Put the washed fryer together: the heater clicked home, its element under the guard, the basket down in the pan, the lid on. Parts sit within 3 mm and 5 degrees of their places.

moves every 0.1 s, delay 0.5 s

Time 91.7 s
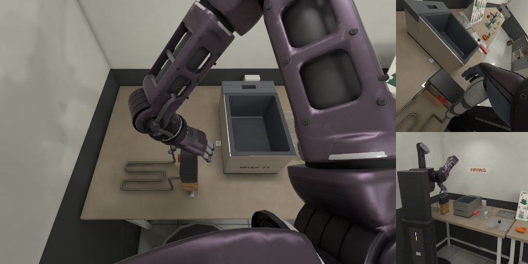C558 R494613305481598498598519510077t512494605i517584605m504584605r489585603l476585587e523520318 E484558

Rt500505500i500494500m500495500r500496500
Rt500505500i500495500m500495500r500496500
Rt500504500i500498500m500495500r500496500
Rt500504500i501500500m500495500r500496500
Rt500499500m500495500r500495500
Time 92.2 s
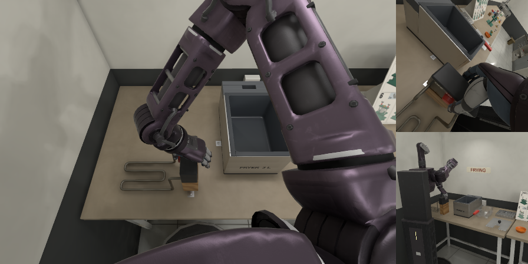C558 R494622305481598498598519510059t513503605i517573605m504576605r490578602l476586587e520527320 E484558

Rt500499500m499500500r500494500
Rt501515498i499491499m500497499r500493500
Rt502531493i499483498m500492498l500499501
Rt504541487i499478496m500488497l500498501
Rr500493498
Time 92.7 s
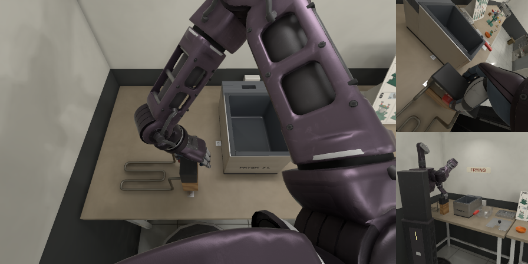C558 R494622305481598498598519510048t513509605i517569605m504568605r490571602l476588586e520527320 E484558

Rt503540486i500475495m500486497l500497501
Rl500497502
Rt503540485l500497502
Ri499476494l500497501
hold
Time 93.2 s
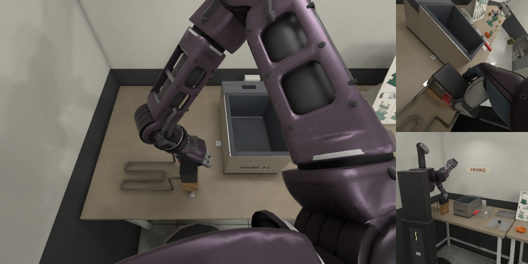C558 R494622305481598498598519510043t513512604i517568605m503567605r489566603l476587587e520527320 E484558

Rl500497501
R500500499t502540485l500498501
R500501499l500498501
hold
hold
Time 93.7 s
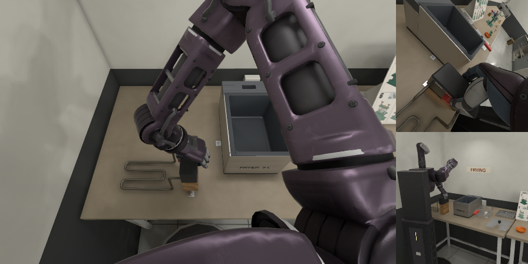C558 R494622305481598498598519510043t513512605i518568605m503566605r489565602l477579590e520527320 E484558

R500487500
R499473501500499501500
R495460505500495501500
R491452510500490500500e513469489
R486455516500485500500e508473488
R483463521500481500500e501474486
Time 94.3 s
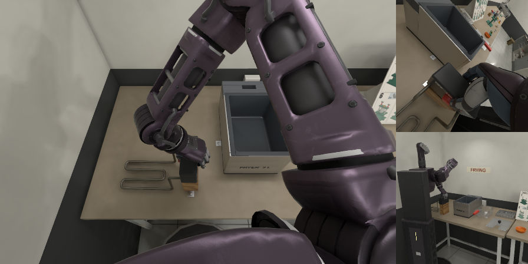C558 R494622305482598498598519510043t513511604i517567605m503566605r489564602l477574592e520528320 E484558

R481469523501480500500t501540485r501495500e497476486
R481469524501480500500e495476484
R481469524501479500500e496478484
R481469523500479501500e500484488
R481469523500479501500e501487491
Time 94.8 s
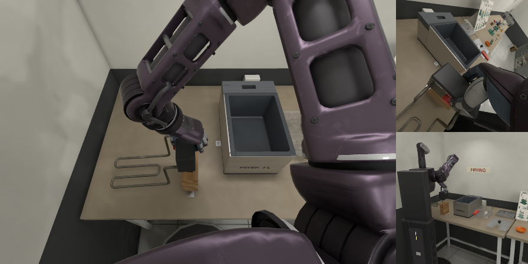C558 R491605310482598496596518522043t513512604i517567605m503566605r489564602l477574592e525516317 E484558

R481470524501479501500e499487490
R481473523501480500500e498491492
R481474523501479500500e500496496
R481477523500479500500e501501501
R482480523501479501500
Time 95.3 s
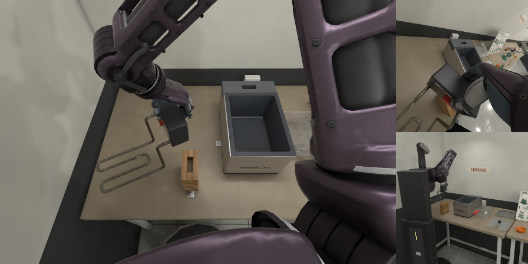C558 R482590322485598490582518554043t512512604i517567605m503567605r489565602l477574592e524505310 E484558

R481483523501480501500
R481486523501480500500
R481489523500479500500
R481492522500479500500t501540485i501476494r500494499
R481494523501479501500
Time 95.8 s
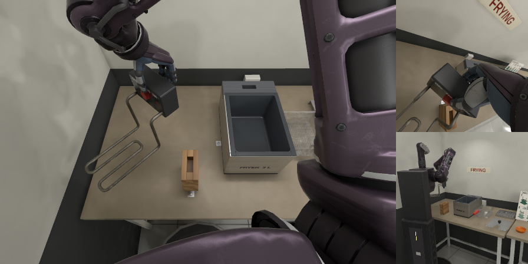C558 R473578334490598486558517579043t512512604i517567605m503567605r489565602l477574592e524502307 E484558

R481496522501480501500
R481497522501480501500
R481498522500480500500
R481497522501479500500
R481498522501479500500
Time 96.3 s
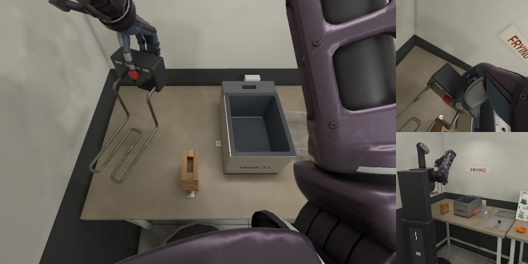C558 R464573346496598483527517595043t512512604i517567605m503567605r489565602l477574592e522507310 E484558

R481497522501480501500
R482497520500482501500
R486497515500486500500
R490497509500490500500t504540485m501486496
R495497503501494500500
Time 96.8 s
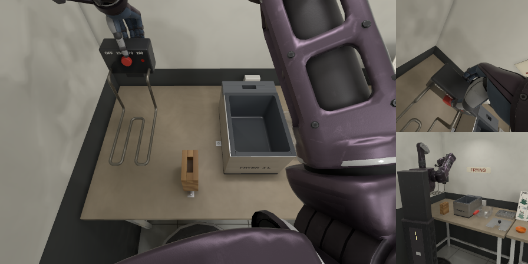C558 R455572358501599483492517598043t511512604i519567605m503567606r489566602l477574592e518515314 E484558

hold
hold
hold
hold
Rt505540485i498477494
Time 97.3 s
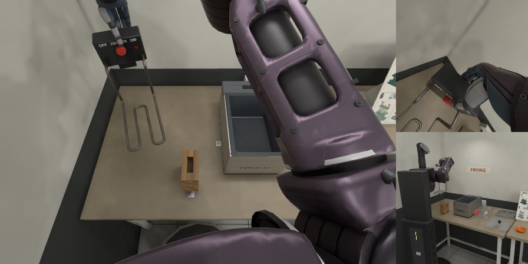C558 R447572368505599485465516592043t511512604i519567605m503567606r489566602l477574592e511525316 E484558

hold
R500497497499500500500
hold
R500497497
hold
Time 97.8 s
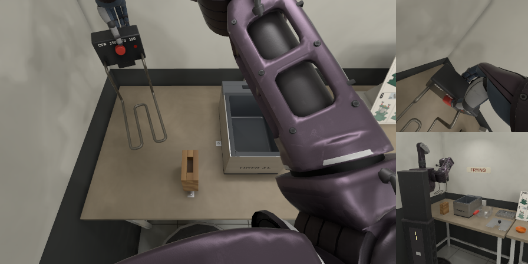C558 R447572369506599486463515592043t511512604i519567605m504567606r489566602l477574592e510525316 E484558

hold
hold
B500497498
B499489493
B497477486
B495465478
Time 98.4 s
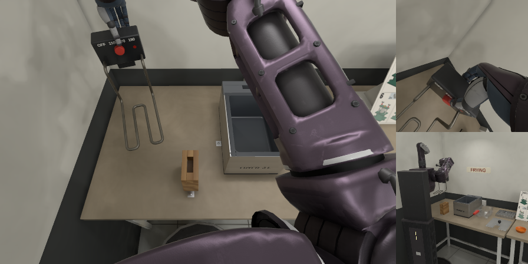C558 R447572368506599485463516592043t513512604i517567605m504567605r489565602l477574592e510525316 E484558

B493455472
B492447467
B491441463
B490440461
B490441462
R501497497 B491444465
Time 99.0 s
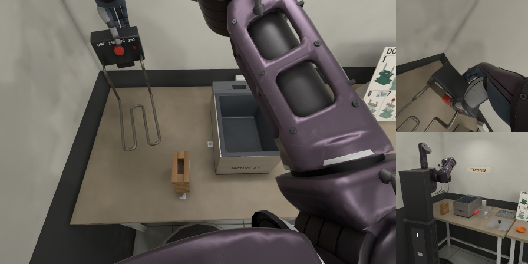C558 R447573368506599485463516592043t514512604i517568605m504567605r489565602l477574592e513525316 E484558

B492449468
Rt501540485i500476494 B494458473
B496468479
B497479487
hold
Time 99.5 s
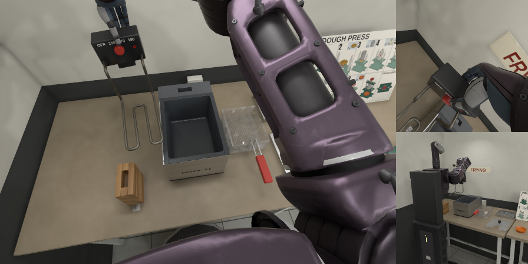C558 R447572368505599485463516592043t513512604i517568605m504567605r489565602l477574592e510525315 E484558

hold
hold
hold
hold
hold
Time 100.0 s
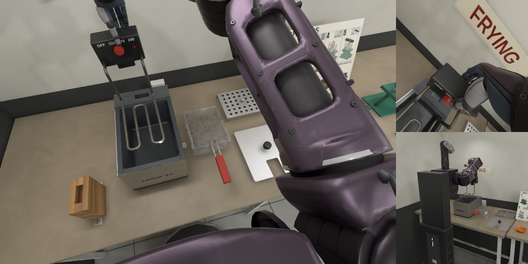C558 R446572368505599485463516592043t512512604i518567605m504567605r489565602l477574592e508525315 E484558

hold
hold
hold
R501507498500501500500
R504519499500502501500
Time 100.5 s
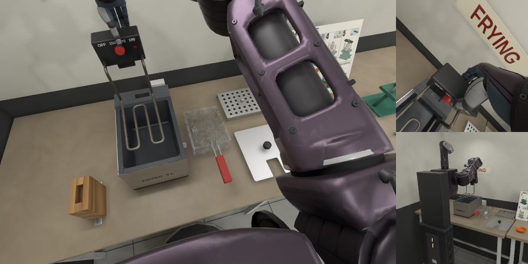C558 R447572368506599485463516592043t512512604i518567605m504567605r489565602l477574592e511525316 E484558

R506532499499503501500
R505540500499503501500
R503544500
R500545499
R499538499
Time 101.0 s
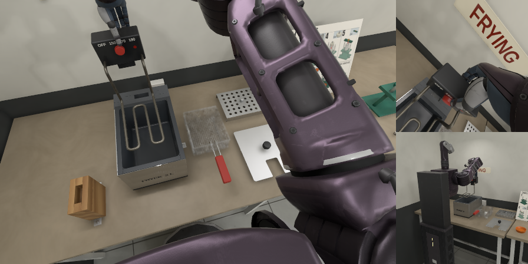C558 R447573368505599485464516592043t512512604i518567605m504567605r489565602l477574592e511525316 E484558

R499531499
R500522500
R500515500
R500507500
hold
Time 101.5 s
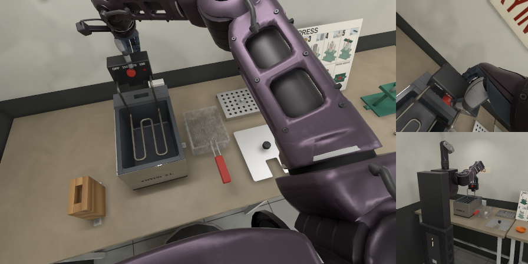C558 R449594369504599484467516593043t512512604i518567605m504567605r489565602l477574592e513534319 E484558

hold
hold
hold
hold
R500496498
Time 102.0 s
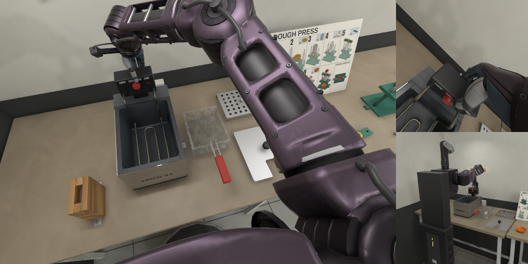C558 R449606370504599484467516593043t512512604i518567605m504567605r489565602l477574592e511541320 E484558

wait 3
R500502498
R501506498501500501500
R501510498
R501510499
R500510498
R499509498e500511500
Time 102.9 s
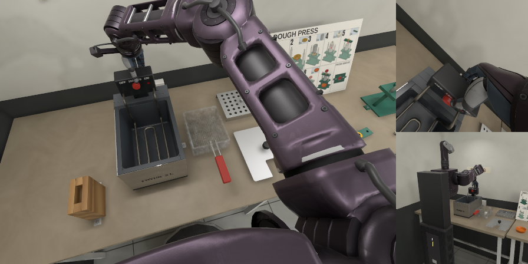C558 R449606370504599484467516593043t512512604i518567605m504567605r489565602l477574592e511541320 E484558

hold
R500500499t503540486m500486496r501493499
hold
hold
hold
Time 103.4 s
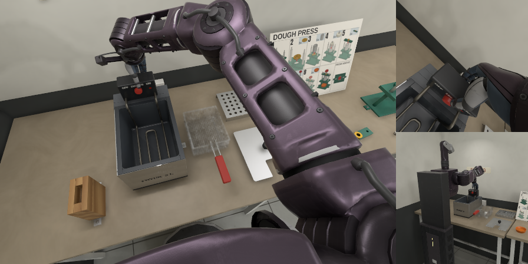C558 R449612370503599485466515593043t512512604i518567605m504567605r489565602l477574592e511544321 E484558

R500501498
R500503498
R500505498
R500507498
R500509498
R500511498
R500513498
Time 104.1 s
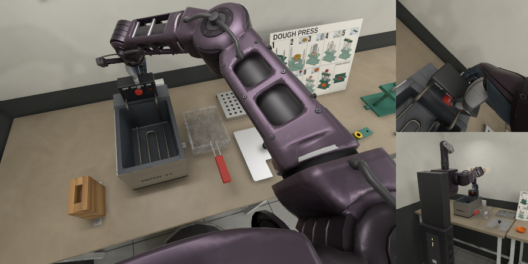C558 R449613370503599485467515593043t512512604i518567605m503567605r490565602l477574592e511546321 E484558

R500515499
R500517498t504541485i499477495m500488497r500494499
R500519498
R500521498
R499500502499500500500
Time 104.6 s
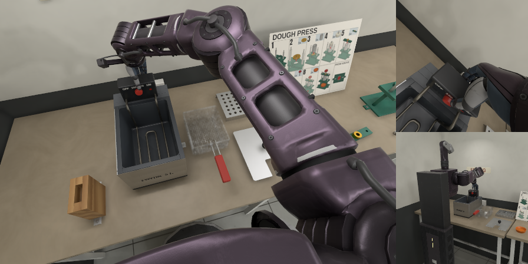C558 R448614371502599486467514593042t512512604i518567605m503566605r490565602l477574592e511547322 E484558

hold
hold
hold
hold
hold
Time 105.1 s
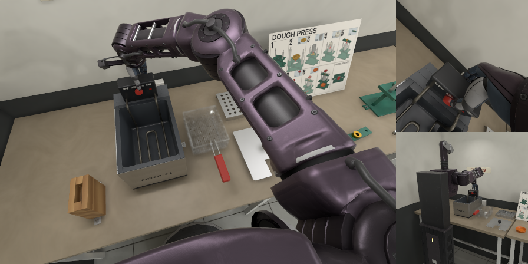C558 R448614372502599487466513593043t512511604i518566605m503566604r490564602l477574592e510549322 E484558

hold
R499500500
R499499500
R499498500
R500497500
R499496500
R499495500
hold
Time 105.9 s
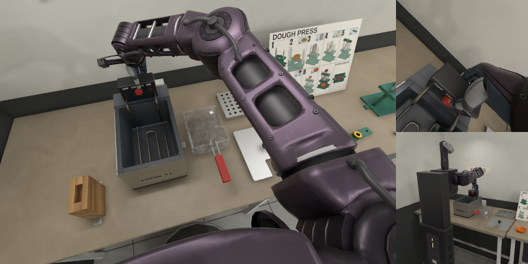C558 R448614371502599486466514593042t512510604i518566605m503565605r490564602l477574592e511548321 E484558

hold
hold
R500494499
R500493498
R500493498
R500492497
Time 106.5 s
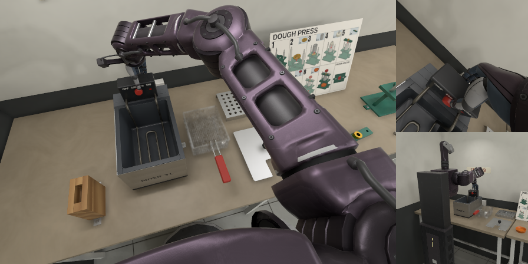C558 R448613371502599486466514593042t512510604i518566605m503565605r490564602l477574592e511547321 E484558

hold
hold
R500496497501500500500t502532491i500483497m501491498r500496499
Rt500511499i500494500m500497500r500499500
R500489498t500499500i500501500m500501500r500501500l500501500
R500481498t500497500i500503500m500503500r500503500l500503499
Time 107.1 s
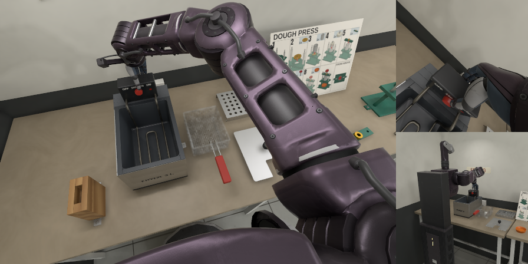C558 R449613370502599486466514593042t513511605i518566605m503566605r490565602l477574592e512546321 E484558

R500473497t500496499i500505499m500505499r500505500l500505498
R500473497t500492499i500509499m500508499r500508500l500506498
R500477499t500495500i500505500m500505500r500505500l500503499
R500484499t500499500i500499500m500501500l499500500
R500491499t500502500m500498500l500496501
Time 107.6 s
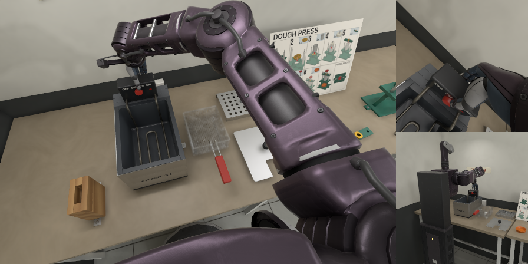C558 R449612370502599487466513593045t513510605i518568606m503567606r489566602l477574592e513545321 E484558

hold
Rt500502500
hold
hold
hold
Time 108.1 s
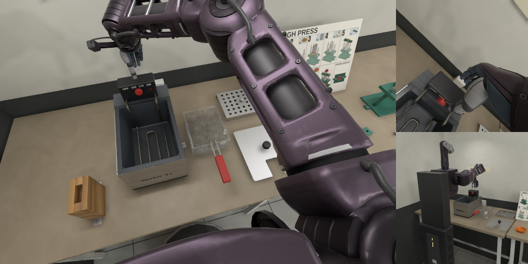C558 R449600370502599487466513593059t512503604i518575605m503575605r489573602l477578590e514539321 E484558

hold
R499500499
hold
R499500499
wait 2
Ri500501500
Rt500496501i500505501m500503501r500494499l500499501
Rt500490501i501511501m501508501r500476491l502484501
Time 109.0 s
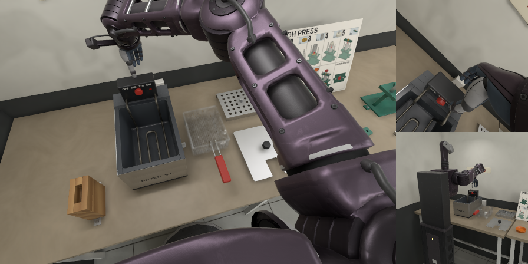C558 R448600370502599486466513593054t513506604i518573605m503573605r489573602l477575591e514539321 E484558

Rt500486499i502513499m502513500r502463471l505464490
Rt500488498i502510498m502513499r502470458l506460468
Rm501509499r502487465l503478460
hold
Rr500500495l500501490
hold
R507499500500501500500t500512501i500488501m500488500r500500499l500500498
R519499503501504500500
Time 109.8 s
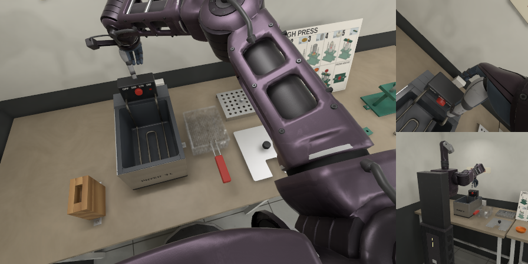C558 R448600370502599486466513593080t512493604i520586605m505585606r491536574l482537580e513539321 E484558

R536499507501506500500t500514501i500488500m500488500
R551499510502509500500t500512500i500490500m500488500
R561500511502510499500t500513500i500489500m500488500
R566502512503511499500t500501500i500499500m500498500
R568506512503512499500t501511499i500495499m500495499r500500499l500500499e547492500
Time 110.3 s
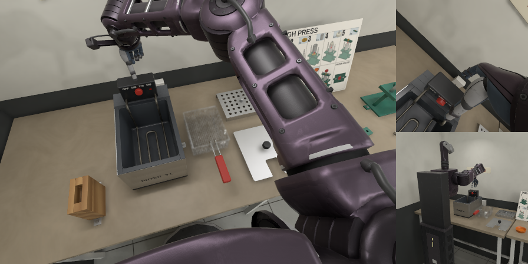C558 R449600370502599486467513593081t512492604i520585605m505586605r492534556l482532552e514539321 E484558

R567511513503512500500t500503500i500495500m500495500r500500501e548500498
R565517512502512500500t500504500i500495500m500495500r500500501e546512498
R564523512502511499500t500511498i499494499m500495499r500500499e543519497
R562529512502511499500t502526493i499487498m500488497r500500497l501500498e540525495
R559534511502510499500t500498500i500501500m500501500r500499500l501500500e534525494
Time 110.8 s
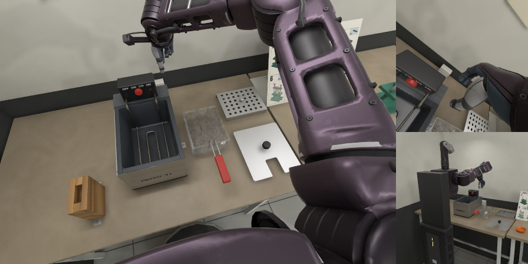C558 R474600376500599490481510598045t512511605i520568606m505568605r492534555l482533551e534534324 E484558

R556539510502510499500r500500501l500500501e527525494
R553542510503509499500e520525495
R551544510503509499500m500502501
R552545510502509499500e516536493
R549543509502509499500e511536494
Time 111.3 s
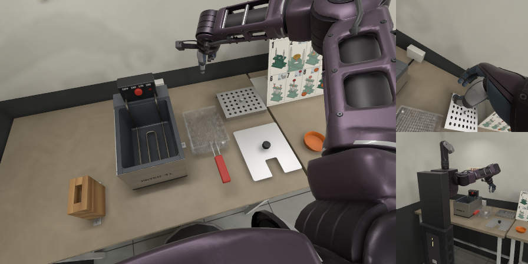C558 R507610383499600494501506600020t513526602i519559604m505559604r492534554l482533549e557539322 E484558

R546541508502508499500e505531495
R534535506502506499500
R518529502
R505519500
R500509499501501500500
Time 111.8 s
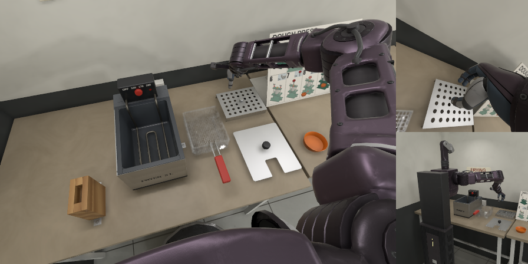C558 R534631388499600498517503599035t513516604i520563605m505564605r492534555l482533550e567553319 E484558

hold
R499499499
hold
R499501499t500505500i500496500m500495500
R498510500
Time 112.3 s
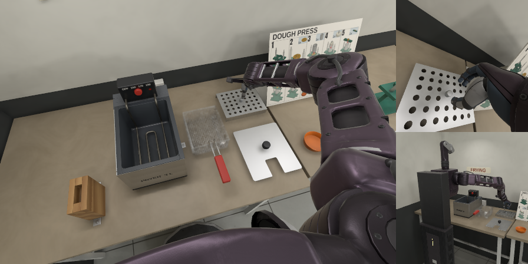C558 R548648391500600499525501597036t513515604i520564605m505564605r492534555l482533550e566565318 E484558

R498520500500499500500i500496500m500495500
R498524500t500504500i500496500m500495500
R499521500i500496500m500495500
R499513499501500499500t500503500i500496500m500495500
Rt500504500i500496500m500495500
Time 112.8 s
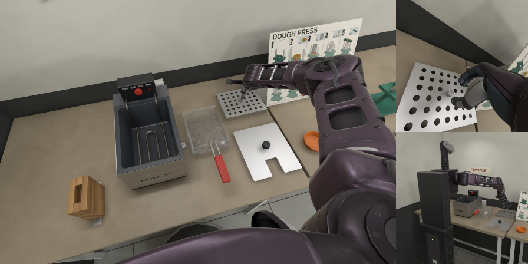C558 R549649391500600500526500597031t513518604i520562605m505561605r492534555l482533550e566566318 E484558

Ri500496500m500495500
Rt500504500i500496500m500495500
Rt500504500i500496500m500499499
Rt500502500i500495500
Rt500499500i500495500
